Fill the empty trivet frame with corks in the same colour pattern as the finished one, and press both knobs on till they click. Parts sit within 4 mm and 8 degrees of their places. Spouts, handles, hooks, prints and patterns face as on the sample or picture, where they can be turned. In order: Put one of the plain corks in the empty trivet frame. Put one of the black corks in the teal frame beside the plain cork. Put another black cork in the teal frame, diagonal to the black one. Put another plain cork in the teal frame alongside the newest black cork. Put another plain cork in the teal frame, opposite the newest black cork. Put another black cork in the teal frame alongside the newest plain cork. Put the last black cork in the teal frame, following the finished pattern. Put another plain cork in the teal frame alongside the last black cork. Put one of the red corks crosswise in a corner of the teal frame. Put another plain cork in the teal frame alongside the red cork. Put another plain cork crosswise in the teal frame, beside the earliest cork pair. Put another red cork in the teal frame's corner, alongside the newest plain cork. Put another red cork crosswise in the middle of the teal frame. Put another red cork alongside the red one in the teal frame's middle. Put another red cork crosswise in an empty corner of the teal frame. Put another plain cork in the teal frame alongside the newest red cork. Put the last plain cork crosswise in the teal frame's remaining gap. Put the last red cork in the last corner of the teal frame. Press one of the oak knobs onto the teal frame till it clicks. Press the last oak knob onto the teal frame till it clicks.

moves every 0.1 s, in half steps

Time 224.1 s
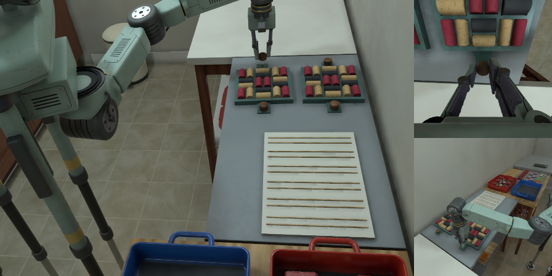C542 R526686555500600500400500508026e439642534

hold
R500502500
hold
hold
R500508500
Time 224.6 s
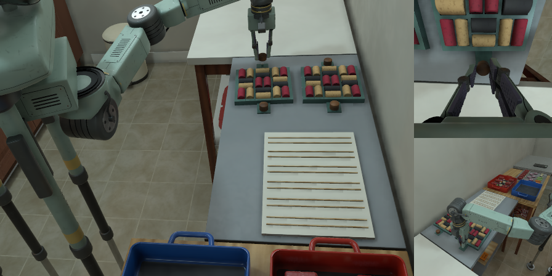C542 R525687555500600500400500508026e439642534

R499518498
R500522500
R500520500
R498518501
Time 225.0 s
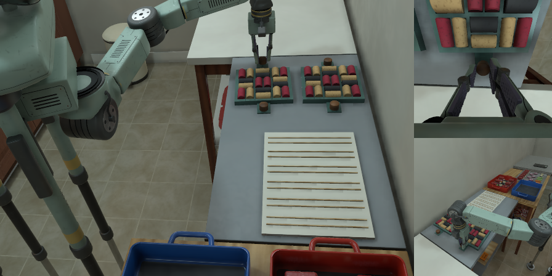C542 R525691555500600500400500508026e439644534

R498516501
R500514500
R502510499500500500510
R500504500500500500508
